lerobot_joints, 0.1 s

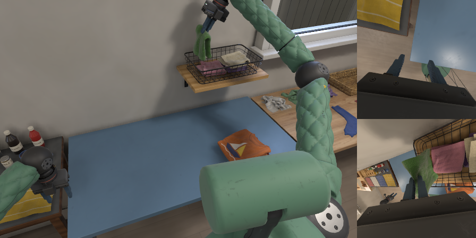R joints 113 42 -76 67 -68 101 -137, 891 -316 1336, 16 41 -90, -10 -90 -43, 8. L joints 105 83 -97 129 96 -95 41, 550 447 942, 0 0 -100, -9 -100 0, 61. Torso joints 533. Base. Camera -73 221 1714, 71 -29 -64, -39 -92 -1
{"right_j1.pos": 112.6, "right_j2.pos": 41.7, "right_j3.pos": -76.3, "right_j4.pos": 67.1, "right_j5.pos": -67.9, "right_j6.pos": 100.8, "right_j7.pos": -136.6, "right_grip.pos": 8, "left_j1.pos": 105.0, "left_j2.pos": 83.4, "left_j3.pos": -96.6, "left_j4.pos": 128.9, "left_j5.pos": 96.1, "left_j6.pos": -95.1, "left_j7.pos": 40.6, "left_grip.pos": 55, "t1.pos": 533.2, "forward.pos": 0.0, "left.pos": 0.0, "turn_left.pos": 0.0}

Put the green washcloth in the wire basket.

{"right_j1.pos": 112.2, "right_j2.pos": 41.9, "right_j3.pos": -76.0, "right_j4.pos": 66.8, "right_j5.pos": -67.8, "right_j6.pos": 100.1, "right_j7.pos": -137.2, "right_grip.pos": 4, "left_j1.pos": 105.0, "left_j2.pos": 83.4, "left_j3.pos": -96.6, "left_j4.pos": 128.9, "left_j5.pos": 96.1, "left_j6.pos": -95.1, "left_j7.pos": 40.6, "left_grip.pos": 55, "t1.pos": 533.1, "forward.pos": 0.0, "left.pos": 0.0, "turn_left.pos": 0.0}
